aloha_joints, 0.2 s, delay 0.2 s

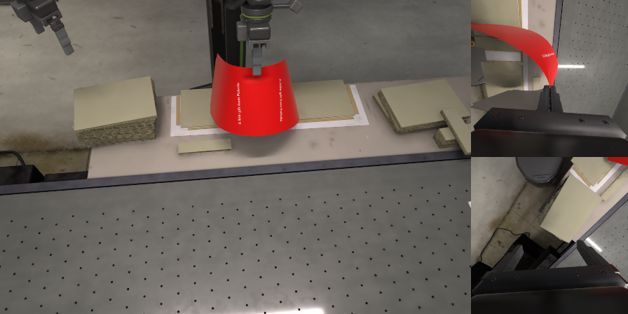R joints 58 -21 61 -6 -116 27, 590 57 320, 0 0 -100, 0 100 0, 110. L joints -26 85 132 51 -72 -3, 323 481 282, 22 22 -95, 68 66 31, 2. Torso joints 945. Camera 866 872 919, -42 -35 -84, -64 77 0
[-0.452, 1.485, 2.299, 0.891, -1.257, -0.052, 0.01, 1.006, -0.370, 1.063, -0.111, -2.022, 0.467, 1.00, 0.945]

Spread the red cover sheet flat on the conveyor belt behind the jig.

[-0.246, 1.547, 1.985, 1.250, -1.269, -0.379, 0.01, 1.007, -0.372, 1.062, -0.113, -2.023, 0.468, 1.00, 0.945]
